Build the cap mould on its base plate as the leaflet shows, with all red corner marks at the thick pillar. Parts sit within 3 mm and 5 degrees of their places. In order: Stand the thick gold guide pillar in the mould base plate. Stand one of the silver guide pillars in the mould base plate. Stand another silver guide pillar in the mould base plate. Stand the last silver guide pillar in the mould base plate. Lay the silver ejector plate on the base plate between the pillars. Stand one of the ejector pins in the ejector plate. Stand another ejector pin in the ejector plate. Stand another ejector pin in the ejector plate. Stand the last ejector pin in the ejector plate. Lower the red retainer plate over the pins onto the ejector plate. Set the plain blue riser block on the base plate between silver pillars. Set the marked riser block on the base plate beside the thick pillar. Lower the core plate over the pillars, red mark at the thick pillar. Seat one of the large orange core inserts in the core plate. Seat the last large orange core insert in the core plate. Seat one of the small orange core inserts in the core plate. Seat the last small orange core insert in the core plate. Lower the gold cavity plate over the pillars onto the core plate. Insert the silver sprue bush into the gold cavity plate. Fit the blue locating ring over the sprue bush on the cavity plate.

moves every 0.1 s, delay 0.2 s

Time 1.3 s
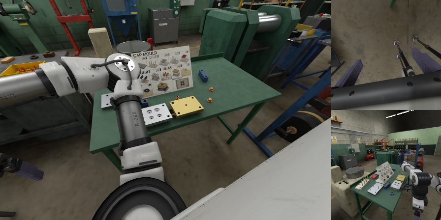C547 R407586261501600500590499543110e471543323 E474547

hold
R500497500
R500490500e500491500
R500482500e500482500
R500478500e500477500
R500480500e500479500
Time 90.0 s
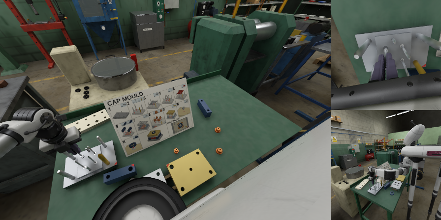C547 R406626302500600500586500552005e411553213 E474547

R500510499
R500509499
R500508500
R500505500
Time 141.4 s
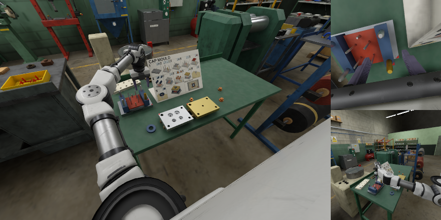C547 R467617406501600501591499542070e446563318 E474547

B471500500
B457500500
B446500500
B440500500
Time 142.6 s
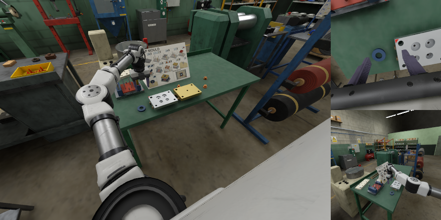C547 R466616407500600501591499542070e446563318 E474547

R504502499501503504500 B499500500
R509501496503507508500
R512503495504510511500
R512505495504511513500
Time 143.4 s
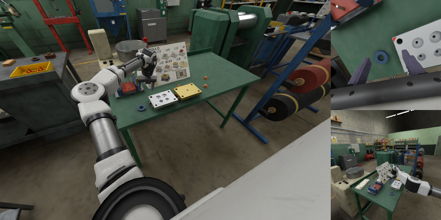C547 R474619403477597512595520523070e445559316 E474547

R515504496504512514500e506488500
R515504496504513513500
R515504495505512513500
R515504495505512514500
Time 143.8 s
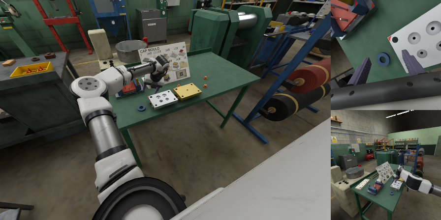C547 R480621401462589525592537508070e447555316 E474547

R516503495504512514500
R516503496504512514500
R516503496505512514500
R516503495505512514500e514491505
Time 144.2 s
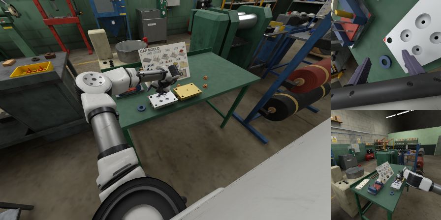C547 R486622399451578538583555495070e451553318 E474547

R517502495505512514500
R517503496505512514500
R517503496504512514500e511504507
R517503496504512514500e508510507
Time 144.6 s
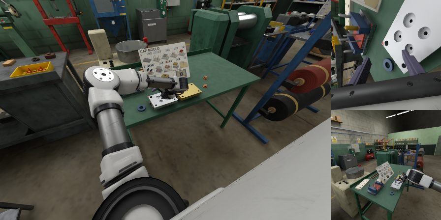C547 R494624397444562555567573486070e457550320 E474547

R517503495504512514500e510508507
R518503495505512514500
R518502495505512514500
R518503495505512514500
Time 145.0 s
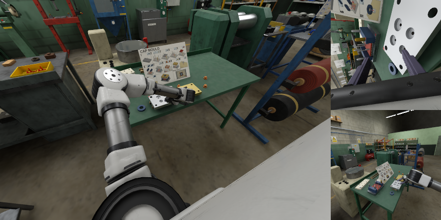C547 R500625395443548567550585482070e461553323 E474547

R518503495505512514500
R519503495505512513500
R519502495504512514500e515505506
R519503495504512514500e511510506
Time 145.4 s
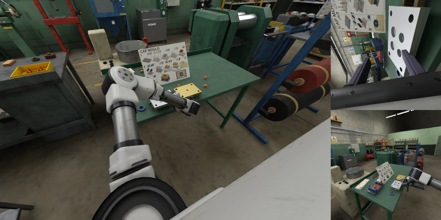C547 R508626393449532580529594481070e469553325 E474547

R517503496504510512500e509510505
R513502496504508509500e510505504
R508501498502505506500
R503500499
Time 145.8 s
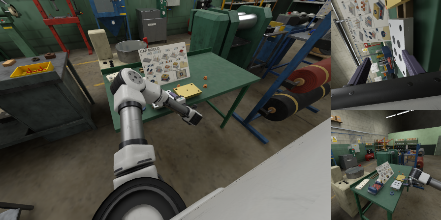C547 R515627391457518588510598484070e473556327 E474547

hold
hold
hold
R500500500
R499505502
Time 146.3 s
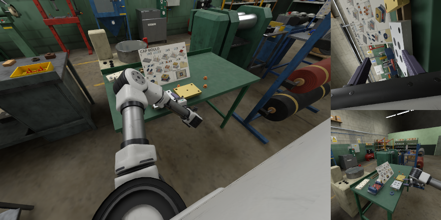C547 R515627391458517589507599485070e474556328 E474547

R497514505
R496521507500501499500
R496523508
R495520509e500512502
R494514511499500500500e498511501
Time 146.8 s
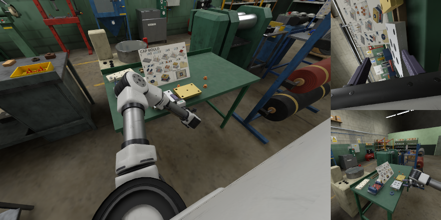C547 R514633393459517589508598485070e474562329 E474547

R493509513e490512499
R492504515e487511498
R492501516e489510498
R493500516e487510497
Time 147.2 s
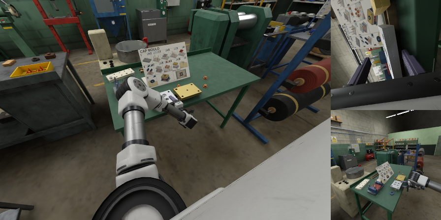C547 R511639399458518589508598484070e471567329 E474547

R494500512e490511498
R497500506e495506499
hold
R500501500
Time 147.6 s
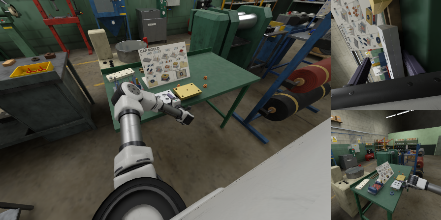C547 R509639404458518589508598484070e468571328 E474547

R500500500500500500460
R500500500500500500460
R500500500500500500460
R500500500500500500460
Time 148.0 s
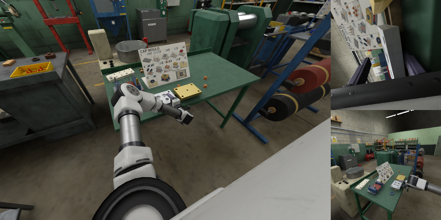C547 R509639404459518589508598484063e467571328 E474547

R499498500500500500460
R499498500500500500465
hold
hold
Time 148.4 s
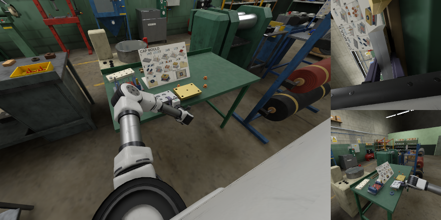C547 R509640403459519589509598483022e467571328 E474547

hold
hold
R500492500
R500487500
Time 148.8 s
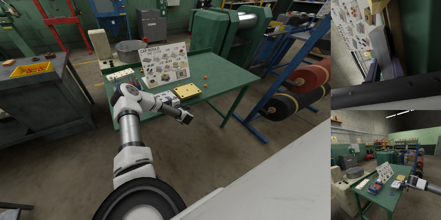C547 R509640403459520589509598482022e467570328 E474547

R500483500
R500484500
R501487499
R501492499
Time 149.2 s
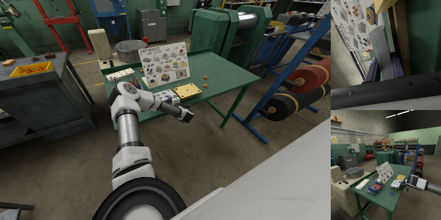C547 R509635404459521589510598482022e465568327 E474547

R500495499
hold
R500496499503500503500
hold
R500491499503500503500
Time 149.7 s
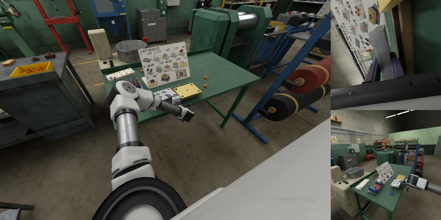C547 R509634403459521589510598482022e465567327 E474547

R499481500503500503500
R499469498504501504500e497479496
R499459495506504504500e491470492
R499457491506509504500e481472487
